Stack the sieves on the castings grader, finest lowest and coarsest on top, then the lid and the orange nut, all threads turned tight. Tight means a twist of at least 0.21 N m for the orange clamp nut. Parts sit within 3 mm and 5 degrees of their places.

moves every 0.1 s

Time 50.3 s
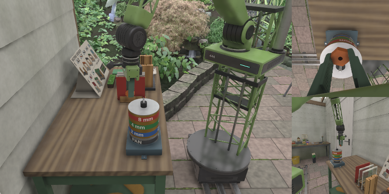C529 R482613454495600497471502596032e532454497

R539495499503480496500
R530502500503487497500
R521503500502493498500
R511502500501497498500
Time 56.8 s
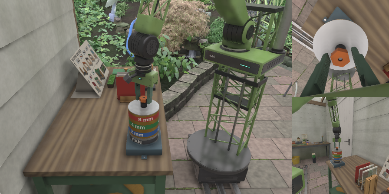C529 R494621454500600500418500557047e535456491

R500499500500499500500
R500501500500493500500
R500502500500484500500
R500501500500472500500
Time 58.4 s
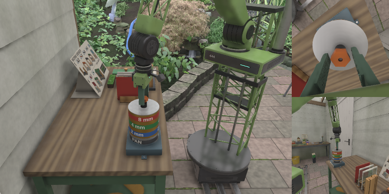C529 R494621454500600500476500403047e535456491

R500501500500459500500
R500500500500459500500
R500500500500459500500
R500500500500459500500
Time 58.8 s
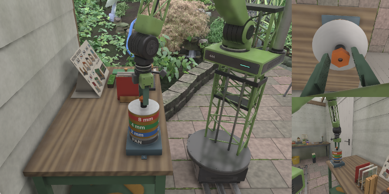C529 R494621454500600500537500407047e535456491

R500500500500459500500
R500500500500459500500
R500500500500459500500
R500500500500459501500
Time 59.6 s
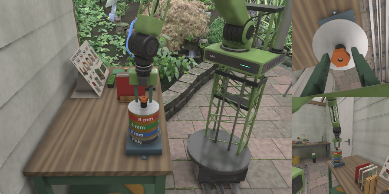C529 R494621454500600500600500497047e535456491

R501500500500459500500
R500500500500459500500
R499500500500459500500
R500500500500459500500
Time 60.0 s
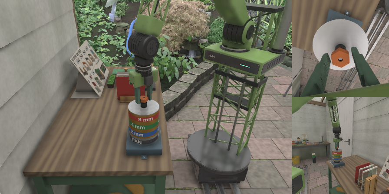C529 R494621454500600500583500555047e535456491

R500500501500459500500
R500500500500459500500
R500500500500460500500
R500500500500468500500
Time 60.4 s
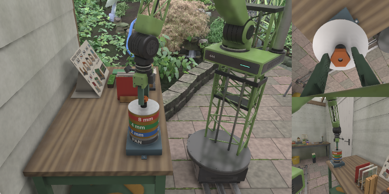C529 R494621454500600500529500596047e535456491

R500500500500478500500
R500500500500489500500
hold
hold
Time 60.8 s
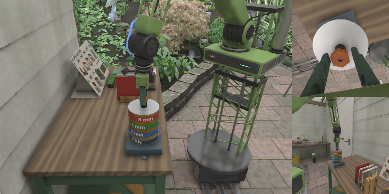C529 R494621454500600500509500600047e535456491

R500500500500500500460
R500500500500500500460
R500500500500500500460
R500500500500500500461
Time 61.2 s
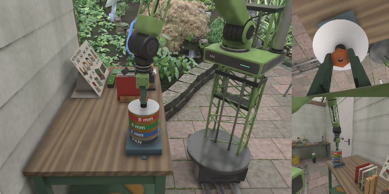C529 R494621454500600500508500600033e535456491

hold
hold
R500500500500502500500
R500500500500508500500
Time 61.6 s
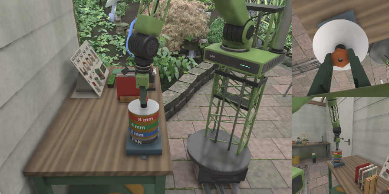C529 R494621454500600500511500599032e535456491

R500500500500516500500
R500500500500527500500
R500500500500536500500
R500500500500541500500
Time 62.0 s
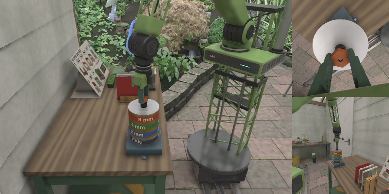C529 R494621454500600500552500585032e535456491

R500500500500541500500
R500500500500541500500
R500500500500541500500
R500500500500541500500
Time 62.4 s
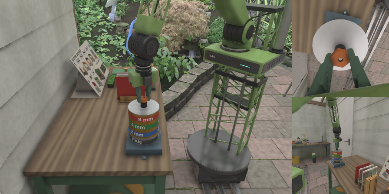C529 R494621454500600500589500546032e535456491

R500500500500541500500
R500500500500541500500
R500500500500542500500
R500500500500542500500
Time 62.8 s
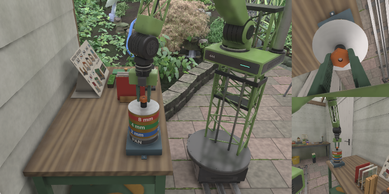C529 R494621454500600500597500478032e535456491

R500500500500541500500
R500500500500541500500
R500500500500541500500
R500500500500541500500
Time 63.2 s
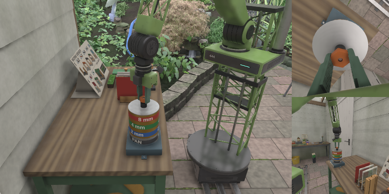C529 R494621454500600500567500425032e535456491

R500500500500541500500
R500500500500541500500
R500500500500541500500
R500500500500541500500
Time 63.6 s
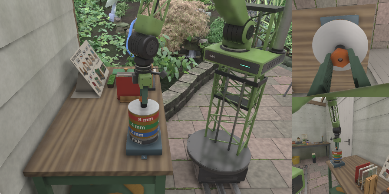C529 R494621454500600500519500402032e535456491

R500501500500541500500
R500501500500541500500
R500501500500542500500
R500501500500542500500
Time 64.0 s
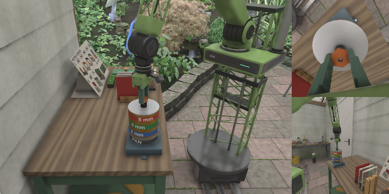C529 R494621454500600500451500413032e535456491

R500501500500541500500
R500501500500541500500
R500501500500541500500
R500501500500541500500
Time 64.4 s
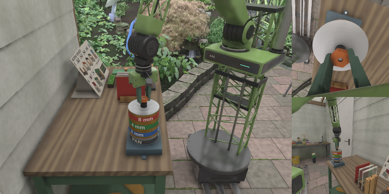C529 R494621454500600500413500451032e535456491

R500501500500541500500
R500501500500541500500
R500501500500541500500
R500501500500541500500
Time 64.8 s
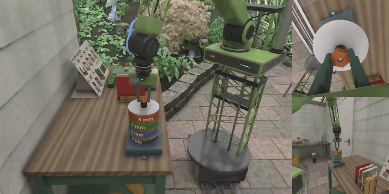C529 R494621454500600500402500518032e535456491

R500501500500540500500
R500501500500532500500
R500501500500522500500
R500501500500511500500
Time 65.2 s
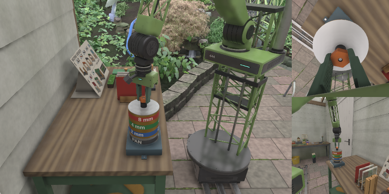C529 R494621454500600500417500556032e535456491

R500501500500504500500
hold
hold
R500501500500499500515
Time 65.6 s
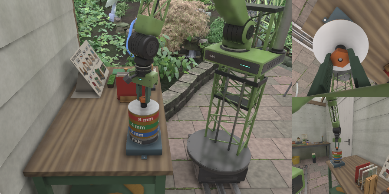C529 R494621454500600500418500558032e535456491

hold
hold
hold
R500499500500499500500
R500499500500492500500
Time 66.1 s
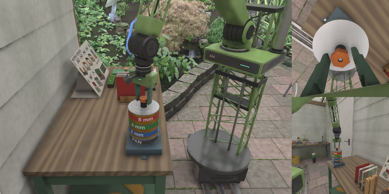C529 R494622454500600500418500557047e535456491

R500499500500483500500
R500499500500473500500
R500499500500464500500
R500500500500460500500
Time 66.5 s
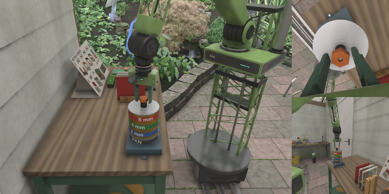C529 R494621454500600500402500522047e535456491

R500500500500459500500
R500500500500459500500
R500500500500459500500
R500500500500459500500
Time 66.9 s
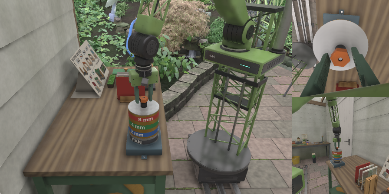C529 R494621454500600500408500461047e535456491

R500500500500459500500
R500500500500459500500
R500500500500459500500
R500500500500459500500
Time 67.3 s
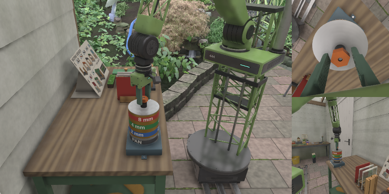C529 R494621454500600500441500419047e535456491

R500500501500459500500
R500500500500459500500
R500500500500458500500
R500500500500458500500
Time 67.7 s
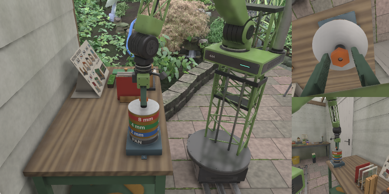C529 R494621454500600500507500400047e535456491

R500500500500459500500
R500500500500459500500
R500500500500459500500
R500500500500459500500
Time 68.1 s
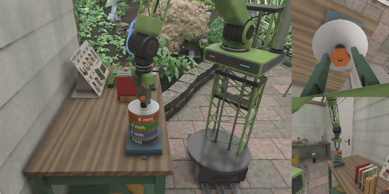C529 R494621454500600500558500418047e535456491

R500500500500459500500
R500500500500459500500
R500500500500459501500
R500500500500459501500
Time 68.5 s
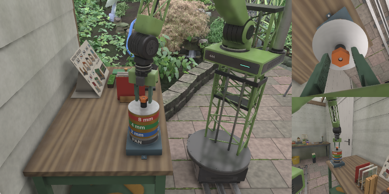C529 R494621454500600500597500474047e535456491

R500500500500459500500
R500500500500459500500
R500500500500459500500
R500500500500459500500
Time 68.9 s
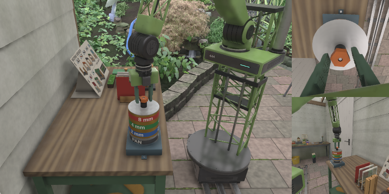C529 R494621454500600500594500535047e535456491

R500500500500459500500
R500500500500459500500
R500500500500459500500
R500500500500459500500
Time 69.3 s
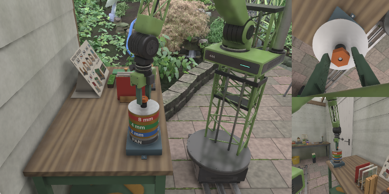C529 R494621454500600500556500583047e535456491

R500500500500461500500
R500500500500468501500
R500500500500478501500
R500500500500489500500
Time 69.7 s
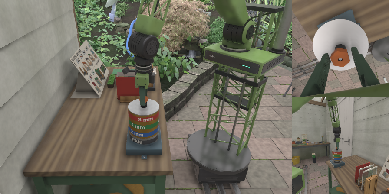C529 R494621454500600500512500599047e535456491

hold
hold
R500500500500500500460
R500500500500500500460
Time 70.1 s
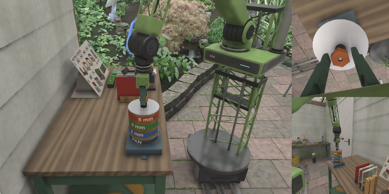C529 R494621454500600500509500600043e535456491

R500500500500500500460
R500500500500500500467
hold
hold
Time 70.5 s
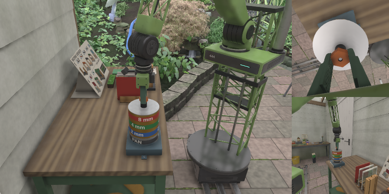C529 R494621454500600500509500600032e535456491

R500500500500501500500
R500500500500508500500
R500500500500517500500
R500500500500527500500
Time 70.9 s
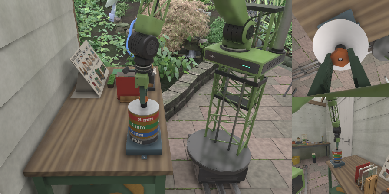C529 R494621454500600500517500599032e535456491

R500500500500536500500
R500500500500541500500
R500500500500541500500
R500500500500541500500
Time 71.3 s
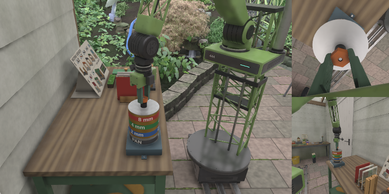C529 R494621454500600500571500571032e535456491

R500500500500541500500
R500500500500541500500
R500500500500541500500
R500500500500541500500
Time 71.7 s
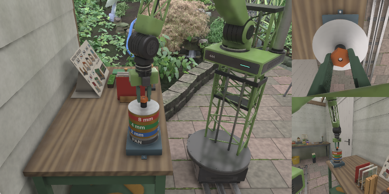C529 R494621454500600500599500517032e535456491

R500500500500541500500
R500500500500541500500
R500500500500542500500
R500500500500542500500
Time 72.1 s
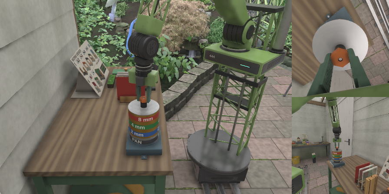C529 R494621454500600500590500456032e535456491

R500500500500541500500
R500500500500541500500
R500500500500541500500
R500500500500541500500
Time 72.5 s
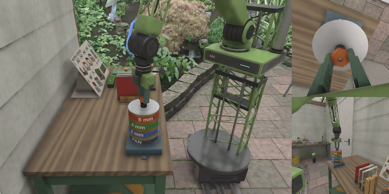C529 R494621454500600500548500412032e535456491

R500500500500541500500
R500500500500541500500
R500500500500541500500
R500500500500541500500
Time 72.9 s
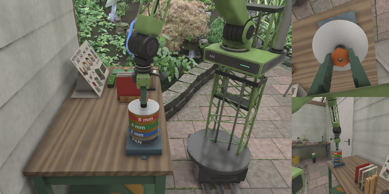C529 R494621454500600500488500401032e535456491

R500501500500541500500
R500501500500541500500
R500501500500542500500
R500501500500542500500
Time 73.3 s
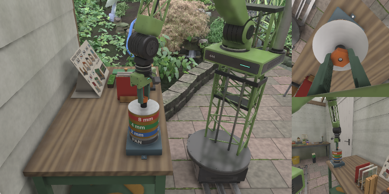C529 R494621454500600500432500426032e535456491

R500501500500541500500
R500501500500541500500
R500501500500541500500
R500501500500541500500
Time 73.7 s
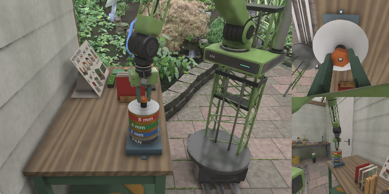C529 R494621454500600500402500479032e535456491

R500501500500541500500
R500501500500541500500
R500501500500540500500
R500501500500532500500
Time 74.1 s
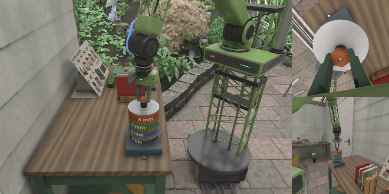C529 R494621454500600500405500532032e535456491

R500501500500522500500
R500501500500511500500
hold
hold
